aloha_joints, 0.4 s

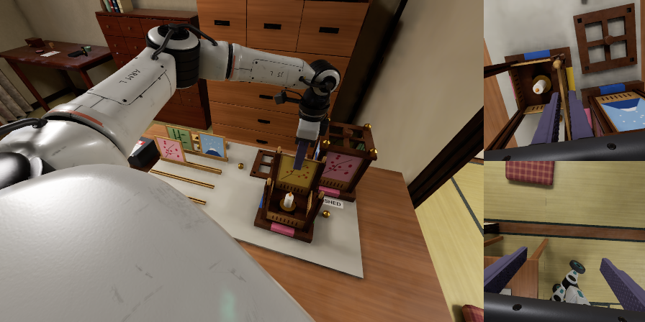R joints 154 58 -137 55 -72 115 -126, 401 -570 501, 0 0 -100, -91 -41 0, 128. L joints 98 38 -108 78 -81 79 155, 548 253 186, -1 -1 -100, 89 46 -1, 15. Torso joints 389. Base. Head 46 45. Camera 127 59 621, 49 52 -70, 73 -69 0
[1.703, 0.670, -1.881, 1.355, -1.407, 1.371, 2.703, 0.12, 2.682, 1.010, -2.392, 0.964, -1.255, 2.014, -2.198, 1.00, 0.389, 0.000, 0.000, 0.000, 0.811, 0.780]

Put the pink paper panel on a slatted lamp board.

[1.820, 0.739, -1.827, 1.396, -1.364, 1.517, 2.513, 0.19, 2.683, 1.010, -2.392, 0.967, -1.255, 2.015, -2.195, 1.00, 0.389, 0.000, 0.000, 0.000, 0.808, 0.780]
